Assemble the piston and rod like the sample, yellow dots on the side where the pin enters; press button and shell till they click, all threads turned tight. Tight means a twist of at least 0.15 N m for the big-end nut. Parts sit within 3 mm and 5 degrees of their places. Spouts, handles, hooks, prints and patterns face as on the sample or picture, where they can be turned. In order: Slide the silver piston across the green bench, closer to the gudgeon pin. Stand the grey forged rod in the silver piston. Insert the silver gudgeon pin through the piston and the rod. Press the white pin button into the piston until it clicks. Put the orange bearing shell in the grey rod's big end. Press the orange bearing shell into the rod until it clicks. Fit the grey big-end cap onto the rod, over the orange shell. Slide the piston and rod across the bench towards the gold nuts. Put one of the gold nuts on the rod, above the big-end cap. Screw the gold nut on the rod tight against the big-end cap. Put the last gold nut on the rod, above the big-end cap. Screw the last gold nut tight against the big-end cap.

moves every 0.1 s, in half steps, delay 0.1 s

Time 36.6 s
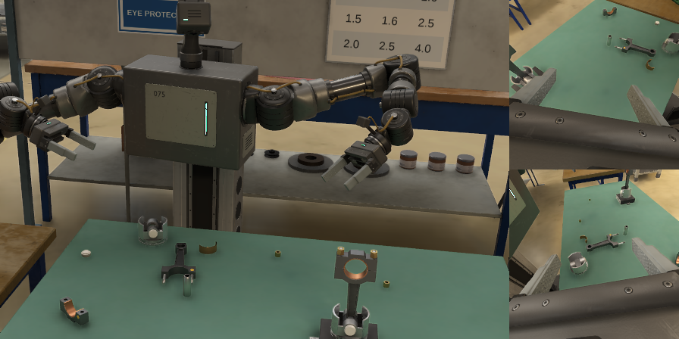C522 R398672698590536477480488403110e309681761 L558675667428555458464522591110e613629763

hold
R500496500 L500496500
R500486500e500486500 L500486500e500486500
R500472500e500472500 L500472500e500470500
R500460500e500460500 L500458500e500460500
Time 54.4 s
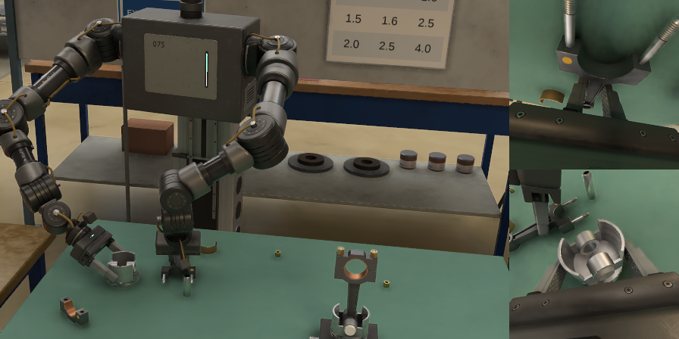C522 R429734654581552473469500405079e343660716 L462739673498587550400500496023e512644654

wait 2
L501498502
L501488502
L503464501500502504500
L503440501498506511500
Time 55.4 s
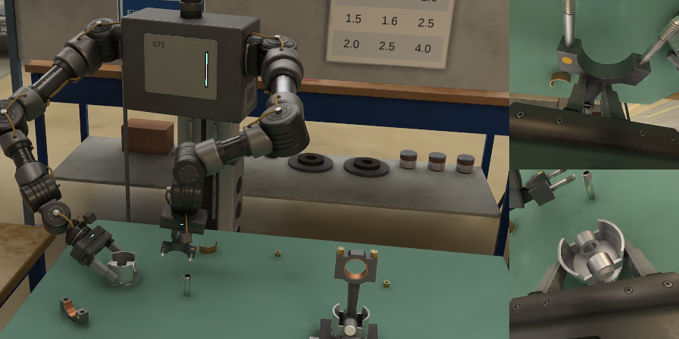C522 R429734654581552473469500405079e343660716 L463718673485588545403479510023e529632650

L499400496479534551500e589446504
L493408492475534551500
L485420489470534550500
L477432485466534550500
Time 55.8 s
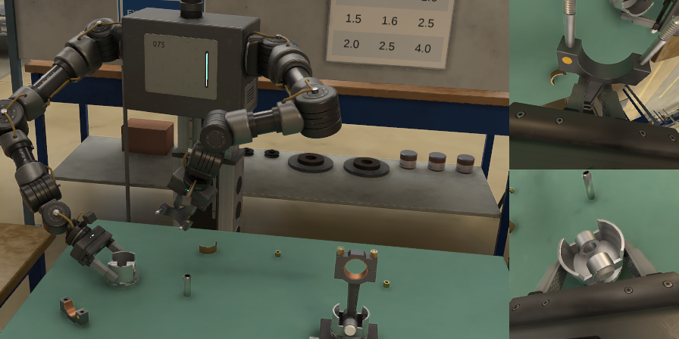C522 R429734654581552473469500405079e343660716 L461699672463586535422451539023e546622652

L470446484463534549500
L462458480461532548500
L457474478457530545500
L449486475453530544500
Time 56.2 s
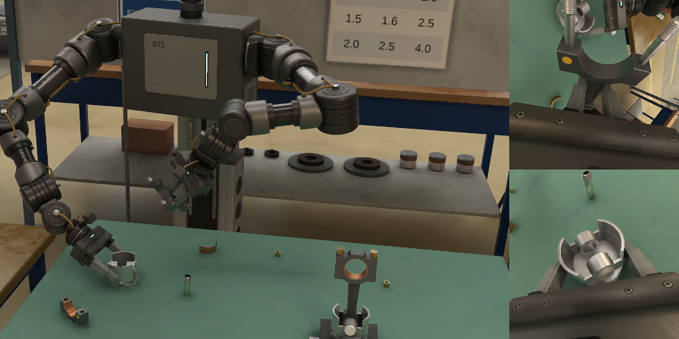C522 R429734654581552473469500405079e343660716 L454690668442578522454445570023e555624655

L442500471449528541500
L436514469449526539500e496550506
L431530467447522536500e482560505
L426540464445520534500
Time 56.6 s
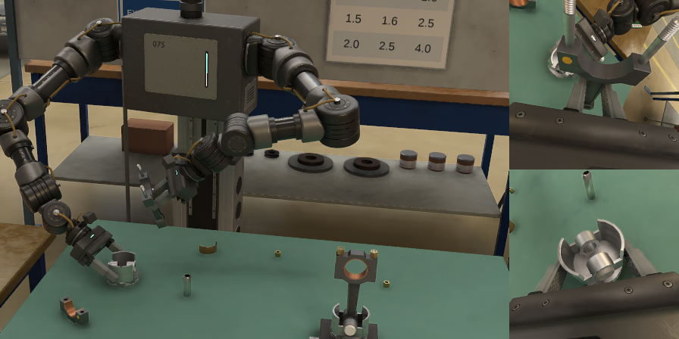C522 R429734654581552473469500405079e343660716 L441692661424565509483467593023e554634656

L429544467449516528500
L440542472457512523500
L456534481470508516500
L472524487480504510500
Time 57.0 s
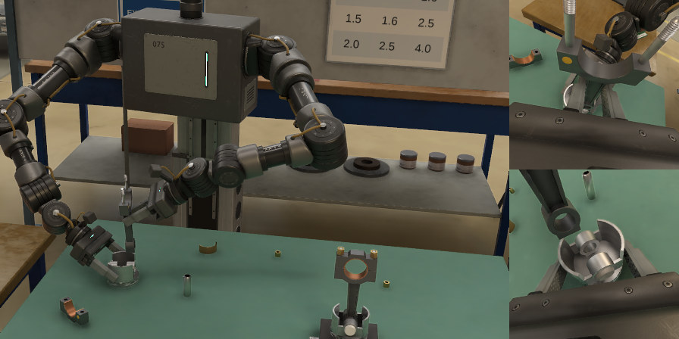C522 R429734654581552473469500405079e343660716 L428701655415552498495496600023e548647658

hold
L496504500
hold
hold
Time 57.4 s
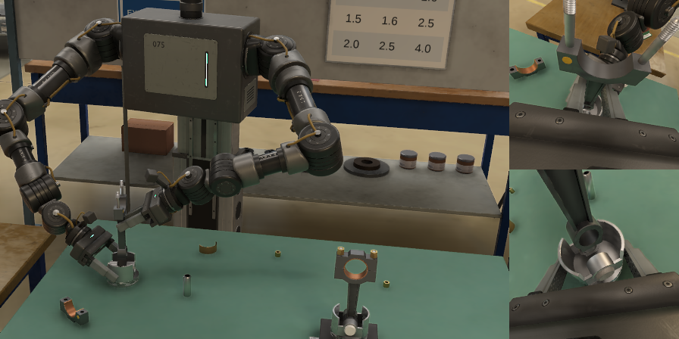C522 R429734654581552473469500405079e343660716 L426702654414551497496500600023e547649658

L501498502
hold
L501498502499502503500
hold
L501498502
hold
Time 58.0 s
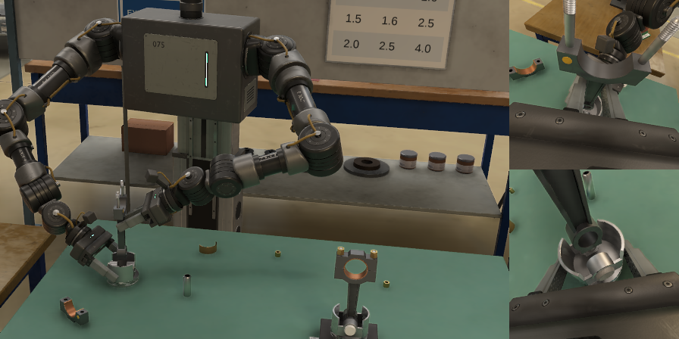C522 R429734654581552473469500405079e343660716 L426702655413550497497500600023e547650659

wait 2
L500500500
L500504500
L500506500
L500508500
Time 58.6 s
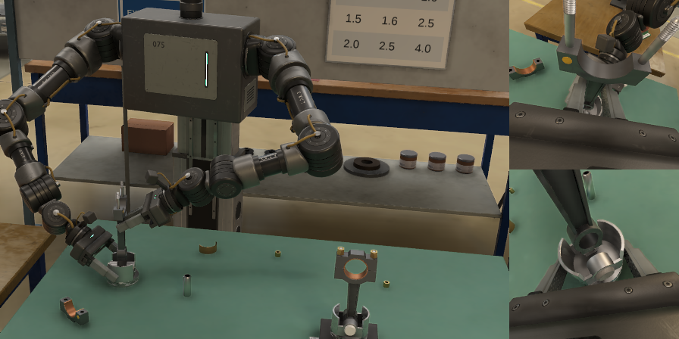C522 R429734654581552473469500405079e343660716 L426703655413550497497500600023e547650659

L500508500
L500508500
L501508502
L501510502
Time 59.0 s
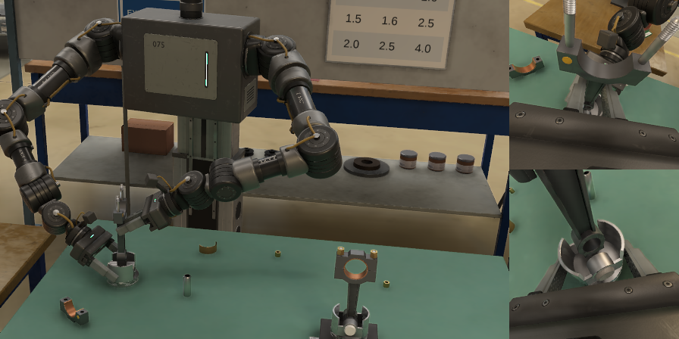C522 R429734654581552473469500405079e343660716 L426705654413550497497500600023e546652659

L501510502
L500508500
L502508499
L502508499
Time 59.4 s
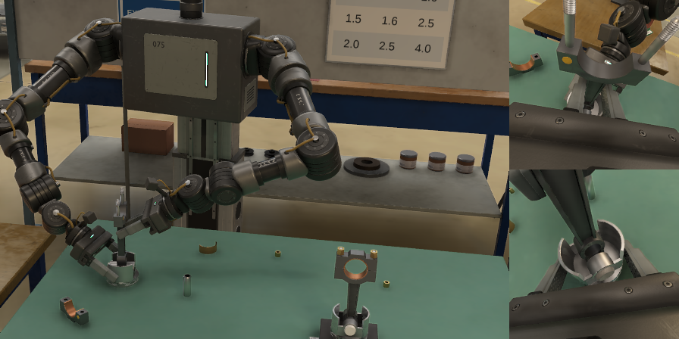C522 R429734654581552473469500405079e343660716 L426708655413550497497500600023e546653660

L500510500
L501510502
L501510502
L502508499
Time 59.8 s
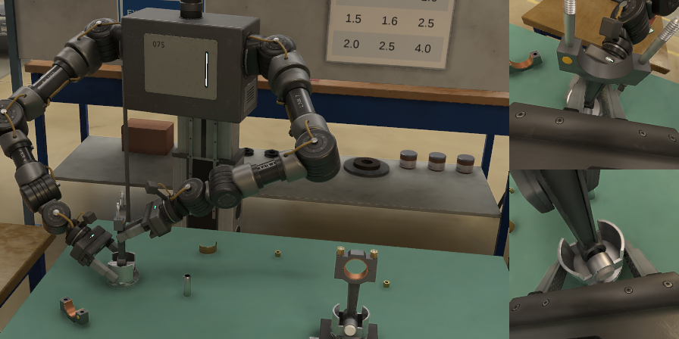C522 R429734654581552473469500405079e343660716 L426710655413550497497500600023e546654660

L500508500
L500508500
L501510502
L500508500
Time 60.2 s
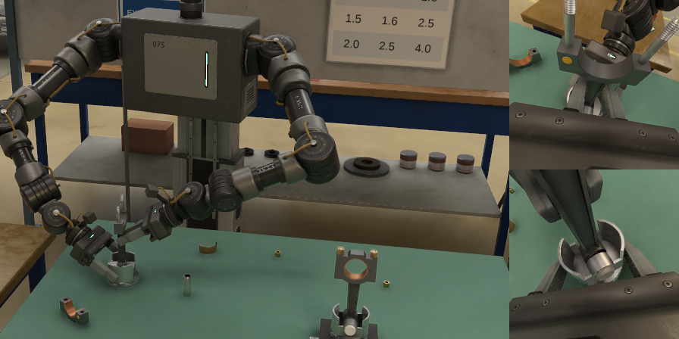C522 R429734654581552473469500405079e343660716 L426713654413550497497500600023e545656661

L501508502
L501508502
L501508502
L500498500
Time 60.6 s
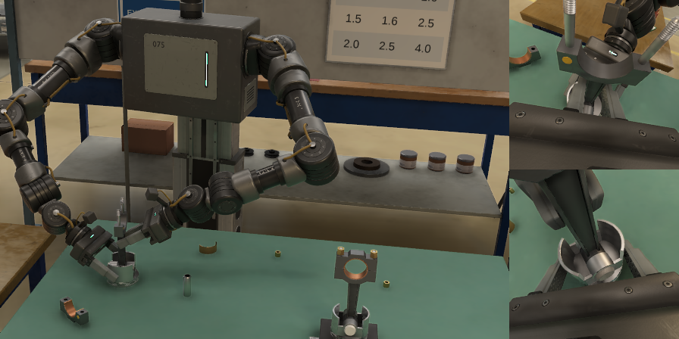C522 R429734654581552473469500405079e343660716 L426714655413550497497500600023e545657661

hold
L500498500
hold
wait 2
L500498500500500500529
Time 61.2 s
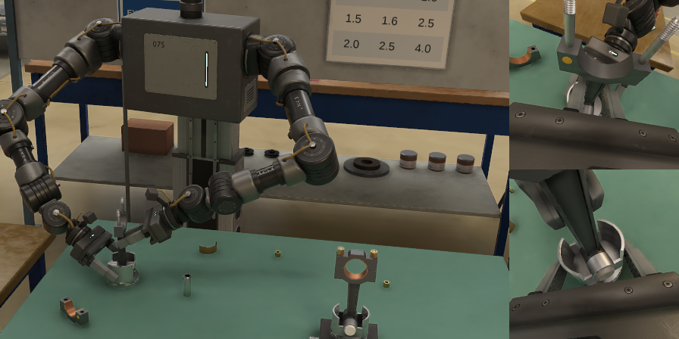C522 R429734654581552473469500405079e343660716 L426714655413550497497500600023e545657661

L500500500
hold
hold
hold
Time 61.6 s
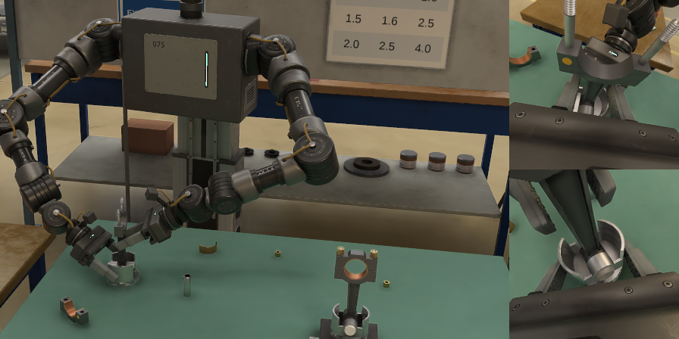C522 R429734654581552473469500405079e343660716 L426714654413550497497500600052e545657661

hold
hold
hold
L507498502
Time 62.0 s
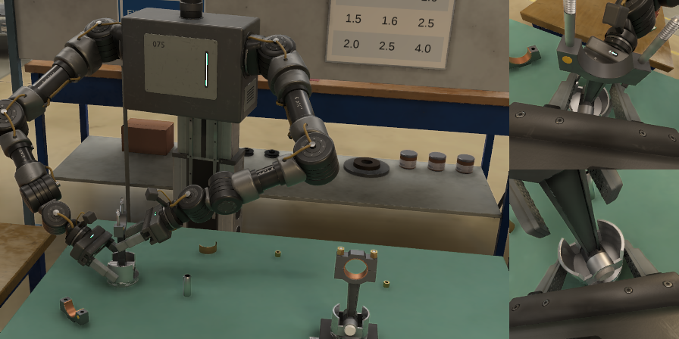C522 R429734654581552473469500405079e343660716 L426714654413550497497500600052e545657661

L516494502
L530490501
L543486500
L555486498501494497500
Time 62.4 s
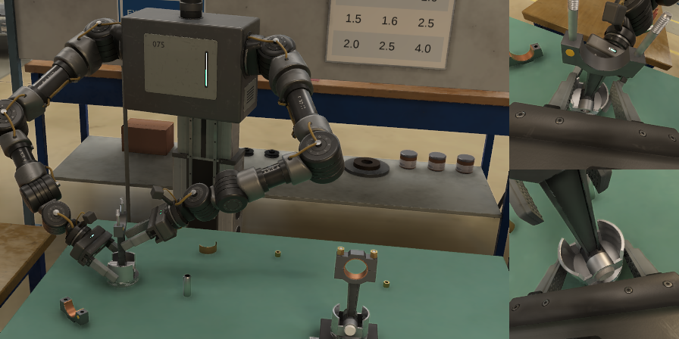C522 R429734654581552473469500405079e343660716 L432712655413550497497500600052e551655662

L564488494501488497500
L573494489502478495500
L577502483503468492492
L577508477503458492500
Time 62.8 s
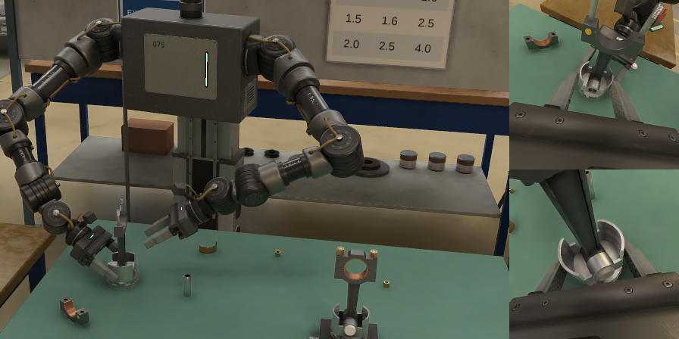C522 R429734654581552473469500405079e343660716 L446711652417553485482499598052e564652667

L579512471503452492500
L581514471503450492500e546502531
L581512471502450493500e540504532
L572512474500454496500e533510530
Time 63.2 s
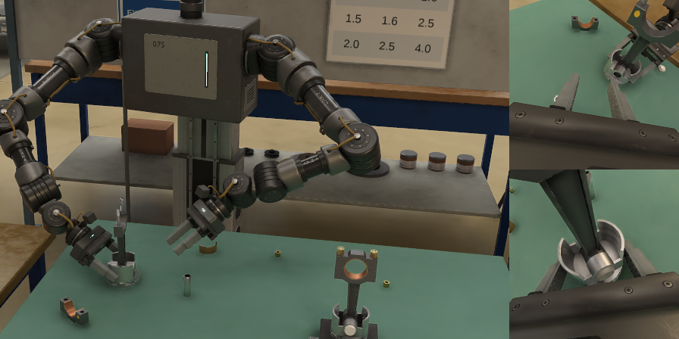C522 R429734654581552473469500405079e343660716 L463713646430558459448499586044e574653674

L560510479499462496500
L544506485499474498500
L526504490500482500500
L511502496
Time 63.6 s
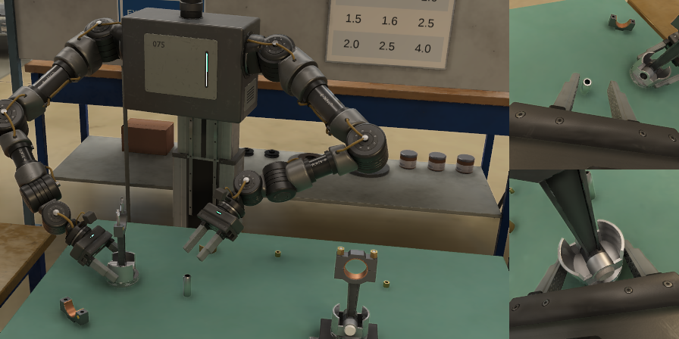C522 R429734654581552473469500405079e343660716 L473715643441559445431499573044e578655678

hold
hold
L500500500
hold
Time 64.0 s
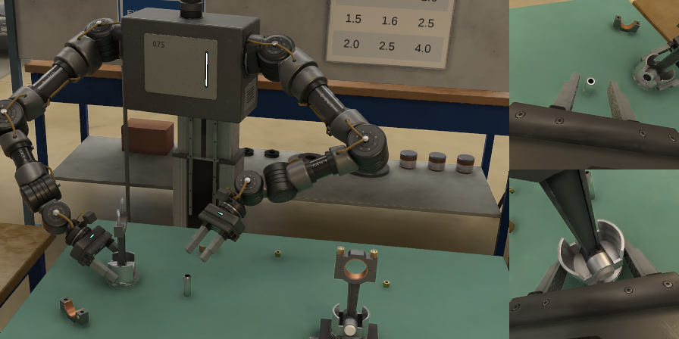C522 R429734654581552473469500405079e343660716 L474715642442559444431499572044e578656678

L497508497
L489522489
L483538483
L478548476497500499500
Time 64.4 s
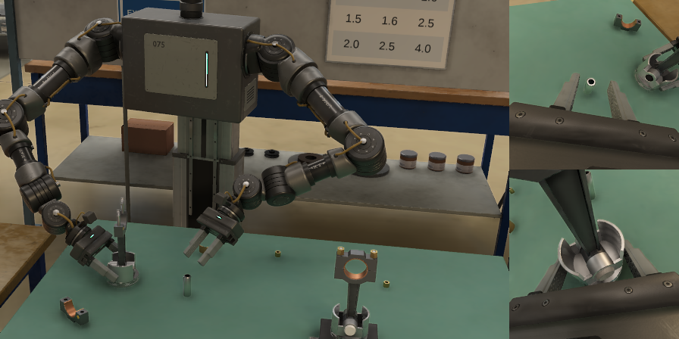C522 R429734654581552473468500405079e343660716 L472720640442559444431499572044e576658678

L479544480
L487530488
L495514493
hold
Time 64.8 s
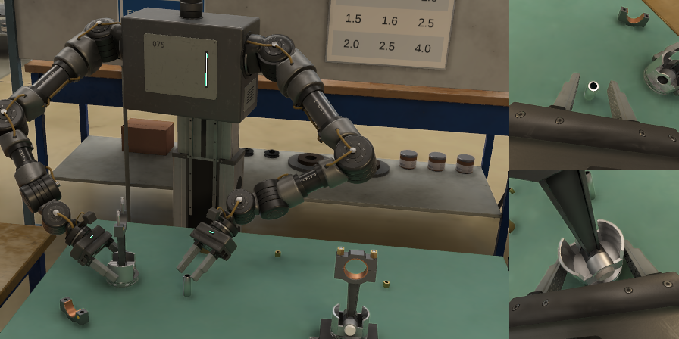C522 R429734654581551473469500405079e343660716 L468726637442559444431500572044e571663677

L500502500
L500500500500500500463
hold
hold
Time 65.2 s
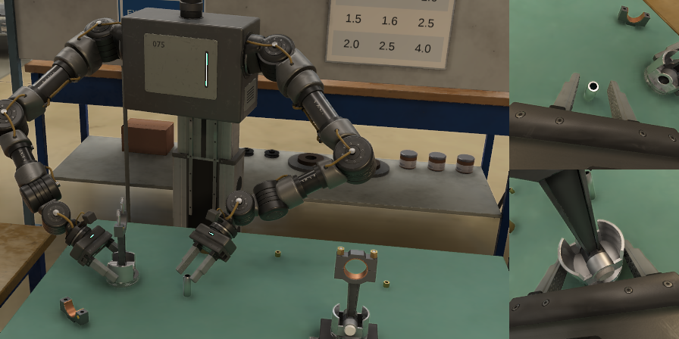C522 R429734654581551473469500405079e343660716 L468726637442559444431500572029e571663677

hold
hold
hold
hold
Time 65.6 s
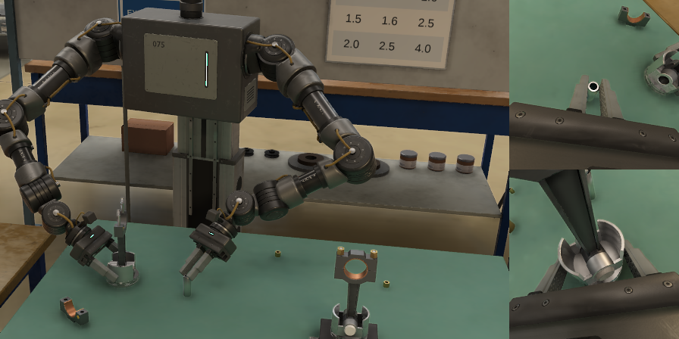C522 R429734654581552473469500405079e343660716 L469726637442559444431500572018e571663677

hold
L500494500
L498486501503498501500
L497476503507494506500
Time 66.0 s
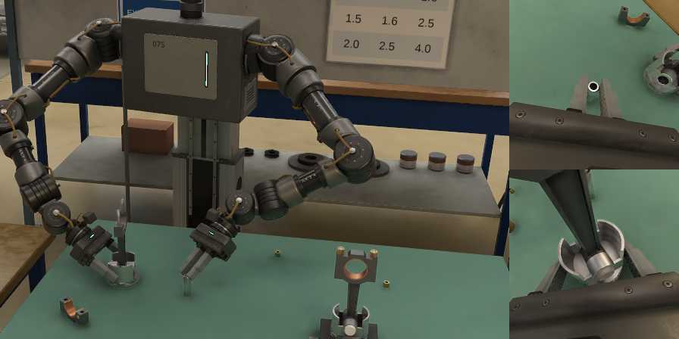C522 R429734654581552473469500405079e343660716 L468725637442559444430500572018e571662677

L494468507513488512500
L491466510522480519500
L488466513532472526500
L485472517538466530500e494490490
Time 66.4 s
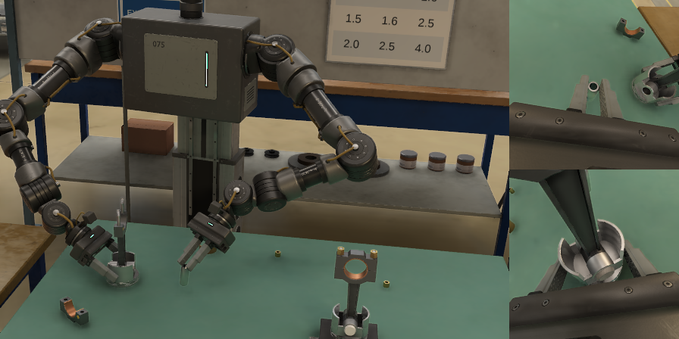C522 R429734654581552473469500405079e343660716 L467719639442560445423480560018e572660676

L481478518543462533500
L481486518543460535500
L481492518543460535500
L482498520543460535500
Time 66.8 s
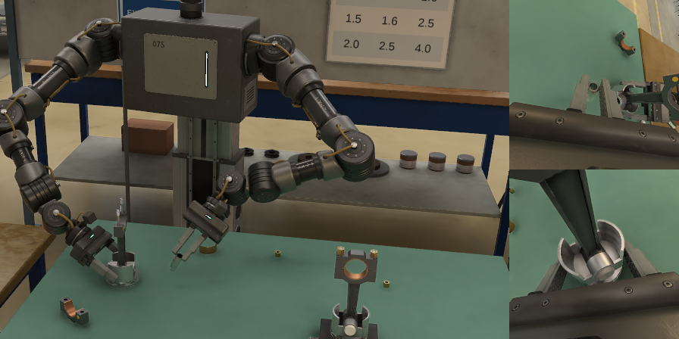C522 R429734654581552473469500405079e343660716 L463716643442563448419447526018e570660674

L482502520545458534500
L482508520545458534500
L481512518545458532500
L484518519545458532500
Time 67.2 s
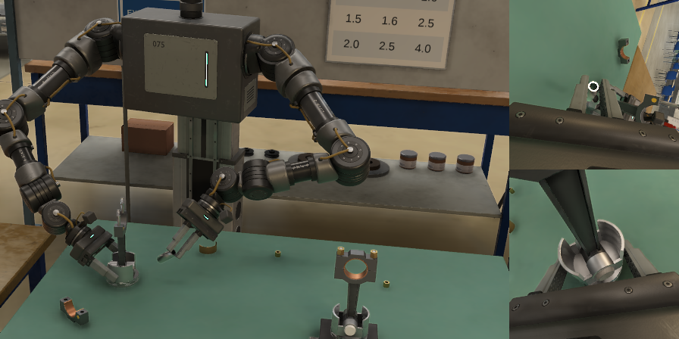C522 R429734654581551473469500405079e343660716 L459717647442565451434427482018e567664675

L484520519545456532500
L484528519544456530500e481526507
L481532518544456530500e480528510
L482538520544456530500e481534516
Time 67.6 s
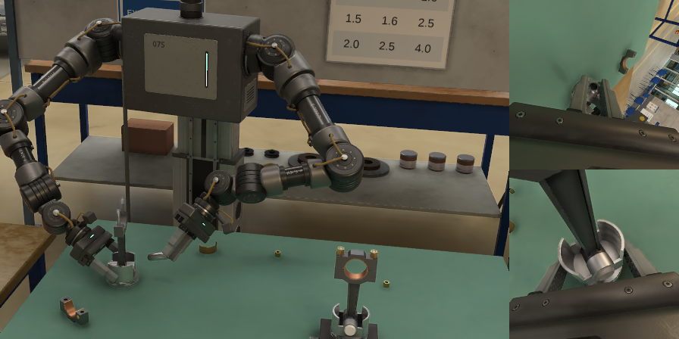C522 R429734654581552473469500405079e343660716 L455723651442568454463428441018e563669677

L484540519543456528500
L485538517537462524500
L488534513531468520500
L491526510523476515500
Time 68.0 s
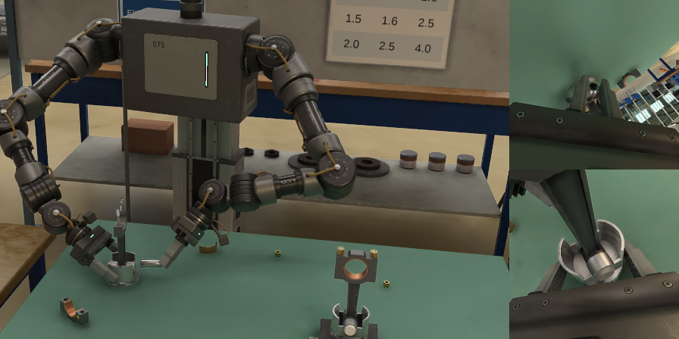C522 R429734654581552473469500405079e343660716 L452731654443570457495445417018e559677681

L496516506514486509500
L497508503506494504500
L499502503501498502500
hold
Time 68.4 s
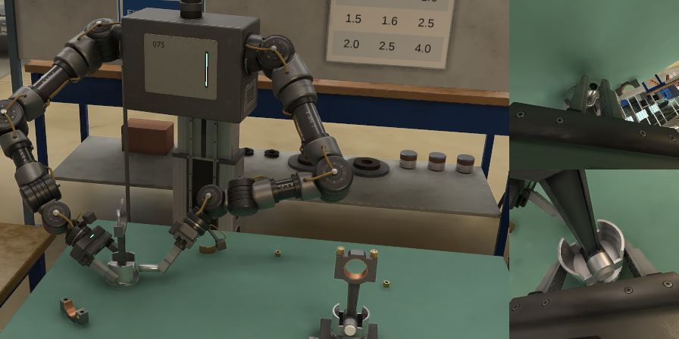C522 R429734654581551473469500405079e343660716 L451734655443570458503450413018e559679683

hold
L500498500
L497498499
L495498498
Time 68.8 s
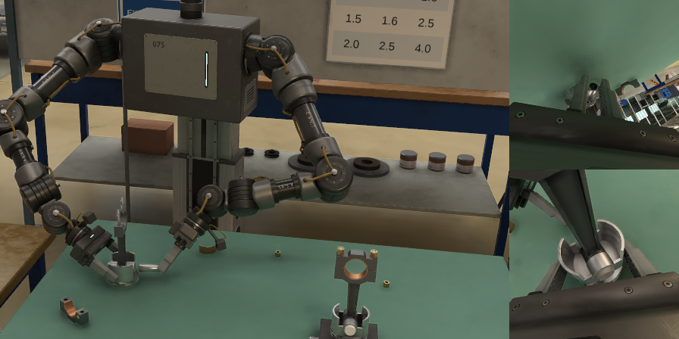C522 R429734654581551473469500405079e343660716 L451733655443570458503450414018e559679683

L490498497
L486496497
L484496498
L485498499
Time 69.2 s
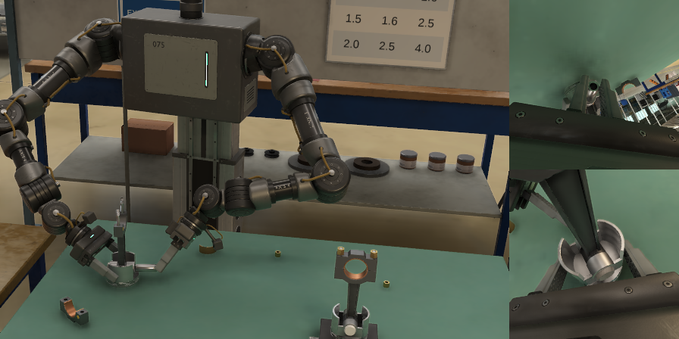C522 R429734654581551473469500405079e343660716 L449733654443570458502450414018e556679682

L484498498
L484498498
L487498499
L491498499
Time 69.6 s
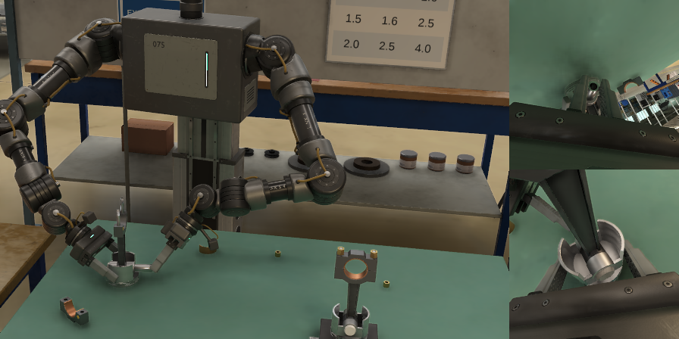C522 R429734654581551473468500405079e343660716 L446733654443570458502450414018e553680681

L493498498
hold
hold
hold
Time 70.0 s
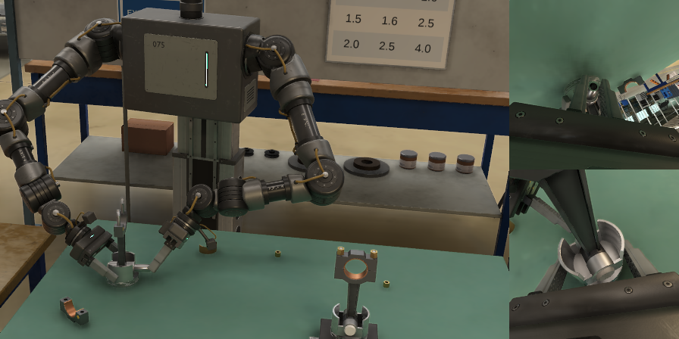C522 R429734654581551473468500405079e343660716 L445733654443570458502450414018e553680681

L497498499
R504500500 L493498498
R507500502 L487498499
R509500501 L480498499
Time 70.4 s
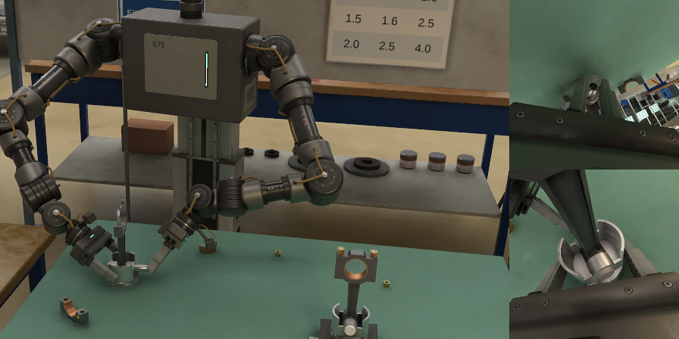C522 R429734654581551473468500405079e343660716 L444733654443570458502450414018e551681681

R510500503 L476498499
R511500502 L474498499
L474498499
L476498499501500502500
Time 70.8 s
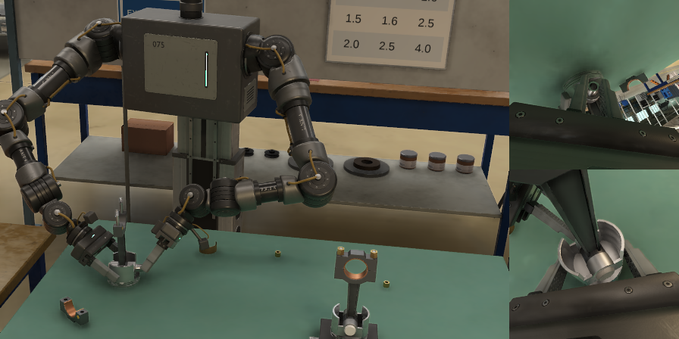C522 R430734654581552473468500405079e343660716 L440733654443571458502450414018e547682680

L478498498
L480498499
L480498499e484498493
hold
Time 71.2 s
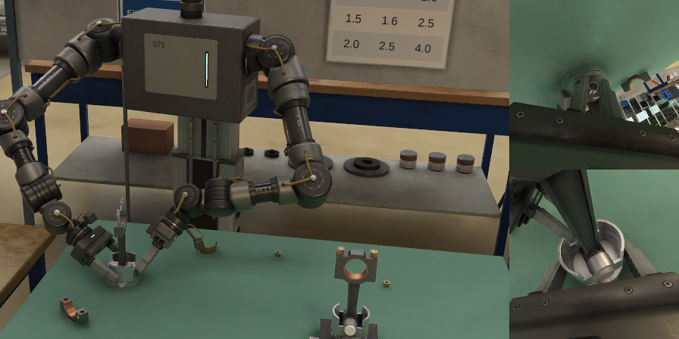C522 R429734654581552472468500405079e343660716 L437733654444571458502450413018e544682680

R510500503
R508500503 L491500499
R505500502 L494500500
R503500503 L498500501
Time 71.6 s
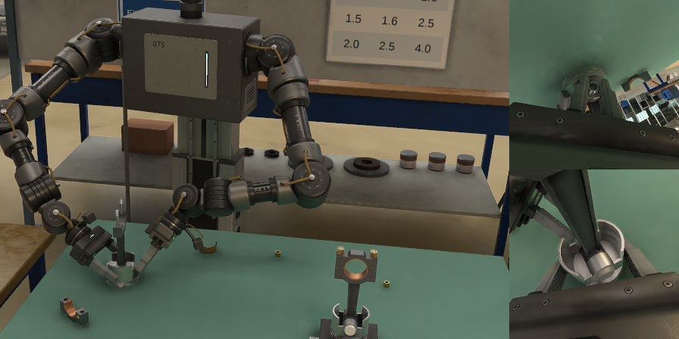C522 R429734654581552472468500405079e343660716 L437733654443571458502450413018e544682679

L498500501500500500500
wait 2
R505500502 L496500500
R509500501 L494500500
R513500501 L489498500
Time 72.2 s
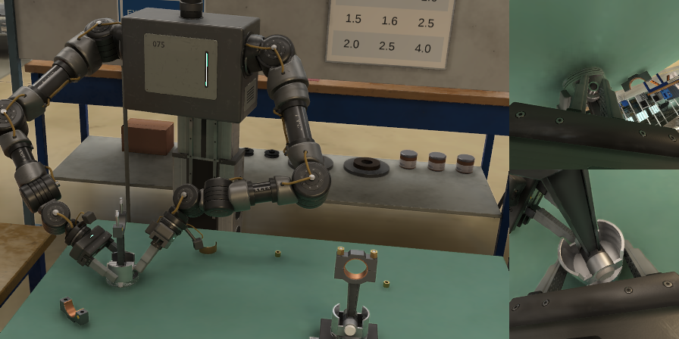C522 R429734654581552473468500405079e343660716 L437733654444571458502450413018e544682679

R518500502 L485498499499502503500
L483498500
hold
R516500502 L485498499
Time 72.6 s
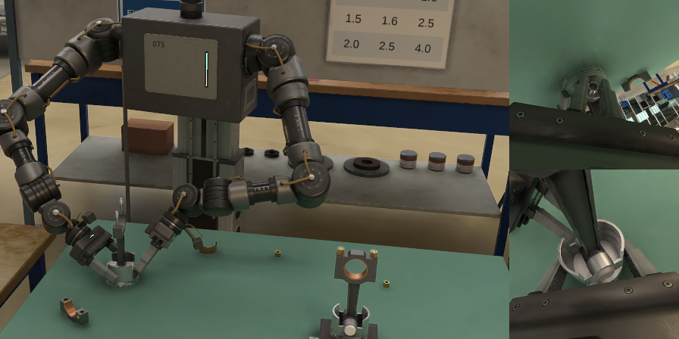C522 R429734654581552472468500405079e343660716 L437733654444571457502450414018e544682679

R511500502 L489498500
R507500502 L494500500
R503500503 L498500501501502502500
hold
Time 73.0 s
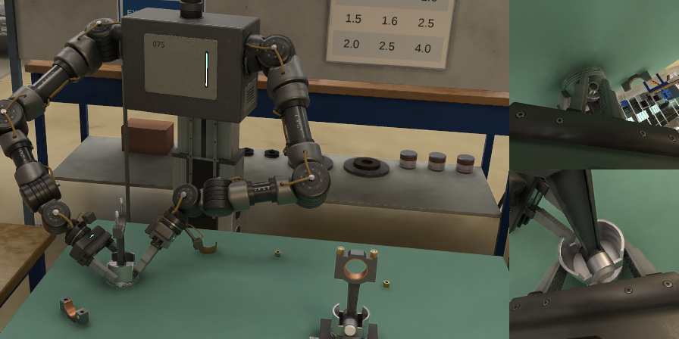C522 R428734654581552472468500405079e343660716 L437733654443571458502450414018e544682679

hold
hold
R503500501 L498502501509500501500
L498502501520500501500
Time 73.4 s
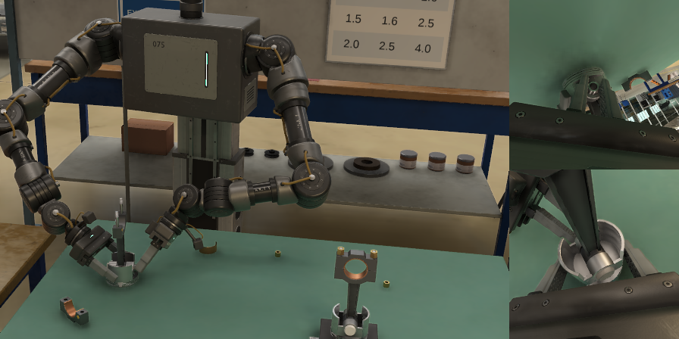C522 R428734654581552472468500405079e343660716 L437733654443571458502451413018e544682679

L499502503524500501500
L499502503522500502500
L499502503515500501500
hold
